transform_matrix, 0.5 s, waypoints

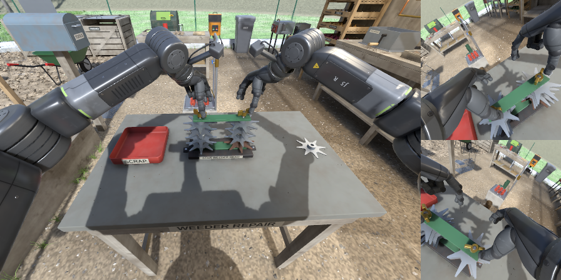R 648 -152 179, -5 26 -97, 98 18 0, 81, tips 15 -1 124, 24 95 126, 7 95 125, -10 40 66, -21 39 59. L 632 -13 180, -4 -25 -97, -99 17 0, 81, tips 15 1 125, 24 -94 126, 6 -95 125, -10 -41 66, -21 -39 60. Base. Head -3 34. Camera 152 -5 454, 75 -4 -67, -5 -100 1
right matrix: -0.169 0.984 -0.050 0.648 0.951 0.177 0.255 -0.152 0.260 -0.004 -0.966 0.179; gripper: 0.081; thumb: 0.015 -0.001 0.124; index: 0.024 0.095 0.126; middle: 0.007 0.095 0.125; ring: -0.010 0.040 0.066; little: -0.021 0.039 0.059
left matrix: -0.164 -0.985 -0.044 0.632 -0.952 0.170 -0.255 -0.013 0.258 0.000 -0.966 0.180; gripper: 0.081; thumb: 0.015 0.001 0.125; index: 0.024 -0.094 0.126; middle: 0.006 -0.095 0.125; ring: -0.010 -0.041 0.066; little: -0.021 -0.039 0.060
base: 0.000 0.000 0.000
head: -0.047 0.590

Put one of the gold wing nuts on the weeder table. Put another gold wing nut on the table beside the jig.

right matrix: -0.241 0.969 -0.046 0.634 0.951 0.246 0.187 -0.148 0.193 0.001 -0.981 0.177; gripper: 0.057; thumb: 0.015 0.012 0.125; index: 0.024 0.082 0.126; middle: 0.007 0.081 0.125; ring: -0.010 0.040 0.067; little: -0.021 0.039 0.060
left matrix: -0.265 -0.963 -0.046 0.622 -0.945 0.269 -0.185 -0.007 0.190 -0.006 -0.982 0.178; gripper: 0.057; thumb: 0.015 -0.011 0.125; index: 0.024 -0.081 0.126; middle: 0.006 -0.081 0.125
base: 0.000 0.000 0.001
head: -0.049 0.589
